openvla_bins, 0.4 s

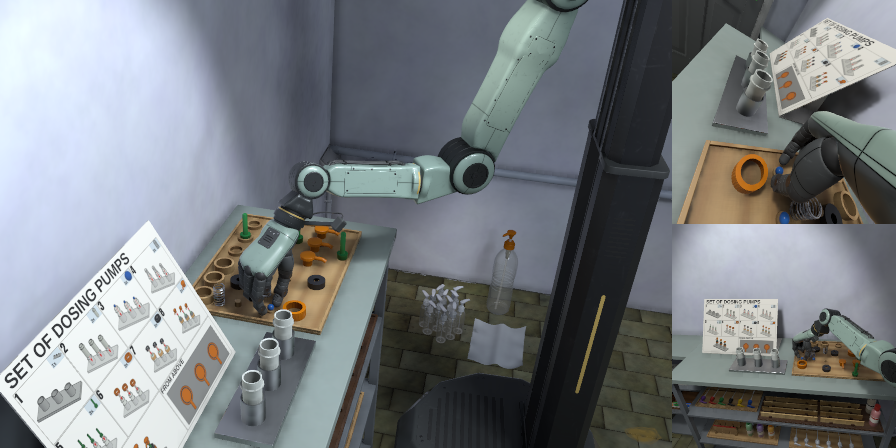R -134 160 1427, -4 87 50, -68 34 -64, 7, tips 20 38 149, 21 77 150, 8 53 89, -14 48 80. Camera 883, 4 -87 -50

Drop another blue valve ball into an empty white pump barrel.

128 128 128 128 128 128 5 128 128 127 128 124 128 128 128 128 128 128 128
